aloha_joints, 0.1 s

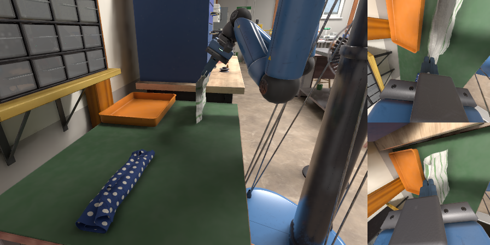R joints -7 -13 142 4 -96 84, 417 -161 972, 51 13 -85, -82 -21 -53, 2. L joints -53 -2 131 -31 -112 -39, 374 9 971, 51 13 -85, -82 -21 -53, 2. Torso joints 691. Base. Camera 88 802 1129, 40 -82 -41, -90 -43 -1
[-0.919, -0.034, 2.279, -0.550, -1.947, -0.689, 0.03, -0.115, -0.235, 2.473, 0.071, -1.683, 1.462, 0.03, 0.691, 0.000, 0.000, 0.000]

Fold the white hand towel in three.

[-0.879, -0.039, 2.241, -0.529, -1.891, -0.694, 0.06, -0.123, -0.214, 2.413, 0.066, -1.645, 1.465, 0.06, 0.691, 0.000, 0.000, 0.000]
